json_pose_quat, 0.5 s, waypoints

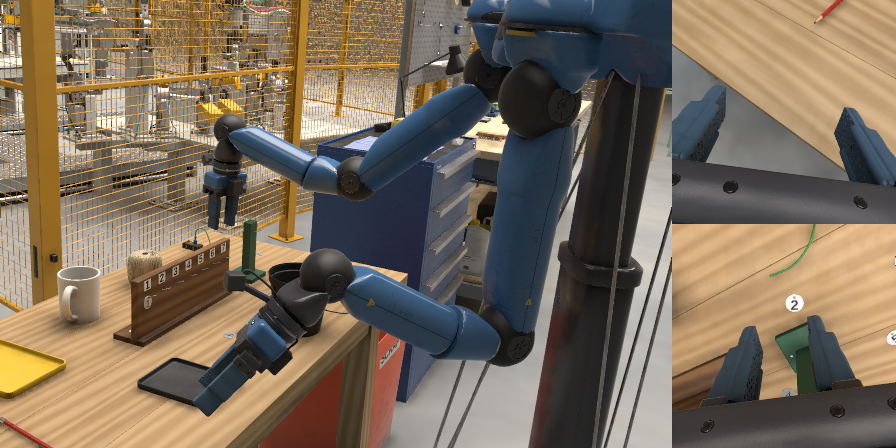R 643 -388 122, 6 -2 -100, -60 -80 -2, 40. L 500 393 123, 65 28 -71, 15 -96 -24, 94. Base. Camera 321 1268 635, 3 -96 -29, -100 -5 8
{"right": {"position": [0.643, -0.388, 0.122], "rotation": [0.001, 0.948, -0.316, 0.033], "gripper": 0.040}, "left": {"position": [0.500, 0.393, 0.123], "rotation": [0.139, -0.924, -0.027, -0.355], "gripper": 0.094}, "base": [0.000, 0.000, 0.000]}

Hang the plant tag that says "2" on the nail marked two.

{"right": {"position": [0.635, -0.395, 0.027], "rotation": [0.004, 0.950, -0.312, 0.002]}, "left": {"position": [0.500, 0.394, 0.123]}}
